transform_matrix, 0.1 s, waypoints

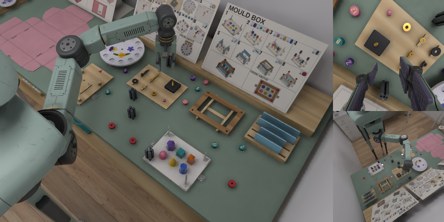R 806 23 107, -2 -1 -100, -58 82 0, 44. Base. Camera 113 -516 987, 46 36 -81, 61 -79 0
matrix: -0.816 -0.577 -0.016 0.806 -0.577 0.816 -0.005 0.023 0.016 0.005 -1.000 0.107; gripper: 0.044
base: 0.000 0.000 0.000

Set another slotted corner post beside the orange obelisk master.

matrix: -0.885 -0.466 0.003 0.856 -0.466 0.885 -0.001 0.051 -0.003 -0.002 -1.000 0.101
